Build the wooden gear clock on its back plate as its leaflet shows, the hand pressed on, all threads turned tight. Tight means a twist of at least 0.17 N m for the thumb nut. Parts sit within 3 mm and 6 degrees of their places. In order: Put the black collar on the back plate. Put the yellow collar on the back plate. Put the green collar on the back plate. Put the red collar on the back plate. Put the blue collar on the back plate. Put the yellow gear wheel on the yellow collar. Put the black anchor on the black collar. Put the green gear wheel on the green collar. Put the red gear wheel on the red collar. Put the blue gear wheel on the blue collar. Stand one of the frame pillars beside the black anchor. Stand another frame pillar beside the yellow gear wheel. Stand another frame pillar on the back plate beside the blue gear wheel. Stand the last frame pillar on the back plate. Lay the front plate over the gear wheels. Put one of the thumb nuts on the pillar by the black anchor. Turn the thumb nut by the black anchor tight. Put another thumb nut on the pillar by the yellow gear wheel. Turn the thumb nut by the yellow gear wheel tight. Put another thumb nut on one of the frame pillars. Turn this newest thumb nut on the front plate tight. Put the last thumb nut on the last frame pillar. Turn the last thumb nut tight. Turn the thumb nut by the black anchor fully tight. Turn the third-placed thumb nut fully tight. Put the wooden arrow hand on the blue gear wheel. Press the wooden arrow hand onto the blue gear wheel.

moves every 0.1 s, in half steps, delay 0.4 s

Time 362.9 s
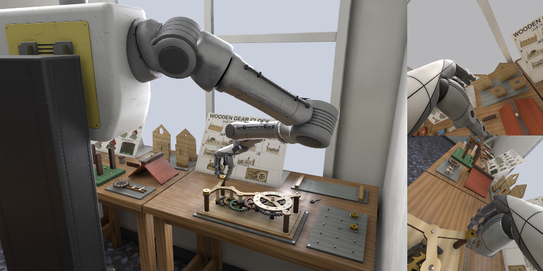C517 R515630533496600504428494569014t516534634i527568636m505562634r489546560e565553436 L427561593500600500467500406104t509510633i525388635m506387635r489387631e331493550

Rt499494500i499507499m501509501r500498504
Ri499505500m501512502r500499506
Rt499497501i499501500m502511502r500499506
Rm501504501r500499506
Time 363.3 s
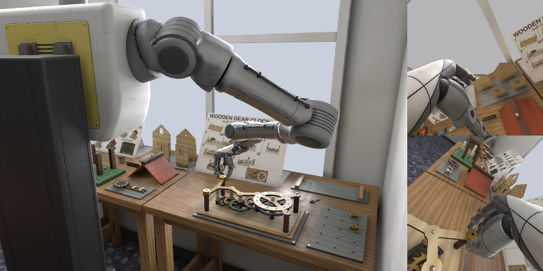C517 R515630532496600504428494569018t516532633i527570636m505563633r489546560e565553436 L427561593500600500467500406104t509510633i525388635m506387635r489387631e331493550

R500496500m501499500r500499505
R500494500t500501500r500499504
R499492498
R497494497500496500500
